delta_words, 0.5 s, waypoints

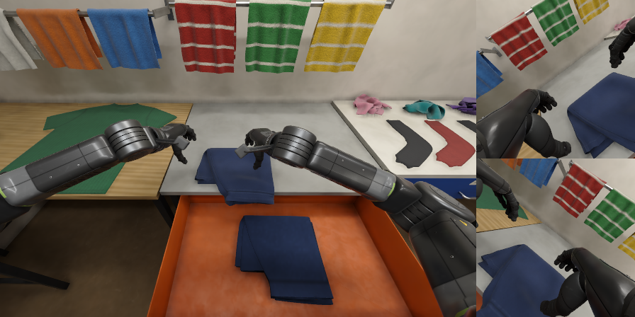R 46 386 412, -16 95 26, -21 -29 93, 75, tips 15 2 124, 21 92 125, 4 92 125, -13 92 122, -28 93 108. L -165 382 433, 15 95 27, -16 30 -94, 75, tips 15 -2 124, 21 -92 125, 4 -91 125, -12 -92 121, -27 -93 108. Base. Head 0 40. Camera 713, 0 70 71, 100 0 0

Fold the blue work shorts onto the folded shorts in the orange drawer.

R right 26 down 17 away 71 tipnear 7 cw 2 tipright 2 close 11t500508500i500495500m500497500r500495500l500495502 L right 40 down 19 away 61 tipnear 7 ccw 1 tipleft 2 close 12t500495500i500504500m500503500r500504500l500505501 B500500500
